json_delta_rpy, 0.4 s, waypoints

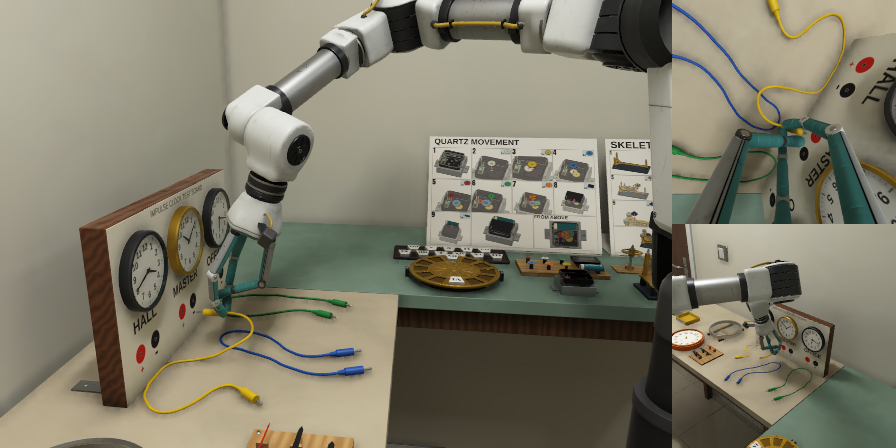R 606 -235 63, 34 -4 -94, 93 -14 34, 14, tips 0 28 181, 6 1 199, -6 1 199. Camera 405 567 433, 3 -96 -27, -100 -3 0

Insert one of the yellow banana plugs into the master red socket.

{"arm": {"position": {"x": 13.5, "y": -1.4, "z": -1.3}, "rotation": {"roll": -0.3, "pitch": -2.0, "yaw": 0.3}, "grip": 0.18, "thumb": {"thumb_x": 0.0, "thumb_y": -0.7, "thumb_z": -0.6}, "index": {"index_x": -24.1, "index_y": -3.5, "index_z": -10.1}, "middle": {"middle_x": 26.2, "middle_y": -1.3, "middle_z": -11.0}}}
